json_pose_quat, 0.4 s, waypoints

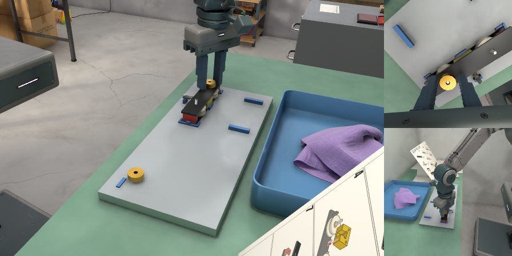R 527 314 58, 0 0 -100, -36 -93 0, 34. Camera 844 -314 394, -41 73 -55, 86 51 3
{"arm": {"position": [0.527, 0.314, 0.058], "rotation": [0.000, 0.983, -0.182, 0.000], "gripper": 0.034}}

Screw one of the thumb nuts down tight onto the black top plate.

{"arm": {"rotation": [0.001, 0.986, 0.166, 0.000]}}
